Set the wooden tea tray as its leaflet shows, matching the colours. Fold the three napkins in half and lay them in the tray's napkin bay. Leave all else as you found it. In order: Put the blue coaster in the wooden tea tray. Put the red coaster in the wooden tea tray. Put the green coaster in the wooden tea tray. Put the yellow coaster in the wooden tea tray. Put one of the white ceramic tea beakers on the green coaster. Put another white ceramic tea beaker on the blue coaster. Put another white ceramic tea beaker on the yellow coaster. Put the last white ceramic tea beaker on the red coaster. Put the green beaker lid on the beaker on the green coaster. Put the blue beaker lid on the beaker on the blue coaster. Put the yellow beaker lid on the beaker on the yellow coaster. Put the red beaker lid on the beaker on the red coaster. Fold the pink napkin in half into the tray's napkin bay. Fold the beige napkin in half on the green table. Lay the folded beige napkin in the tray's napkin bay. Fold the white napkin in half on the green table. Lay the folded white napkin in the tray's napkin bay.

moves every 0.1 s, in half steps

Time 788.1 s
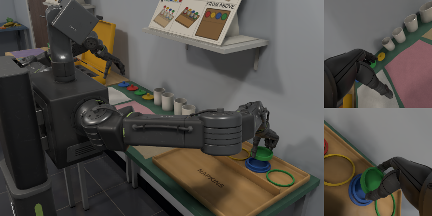C525 R587648479500600500581500558069t513500605i520583606m505581605r491535547l482535543e532587403 L442618606500600500419500442081t513510603i518411604m503410605r489410602l476412586e354602578

R553498403
R548500410
R542502420
R533508440
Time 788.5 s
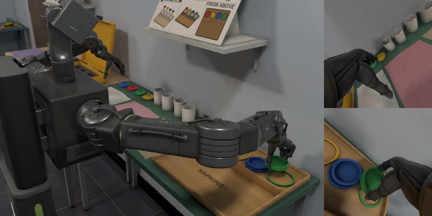C525 R594648467499600500581500558069t513500605i520583606m505581605r491535547l482535543e529589396 L442618606500600500419500442081t513510603i518411604m503410605r489410602l476412586e354602578

R522518459
R512526477
R503532488
R500526496
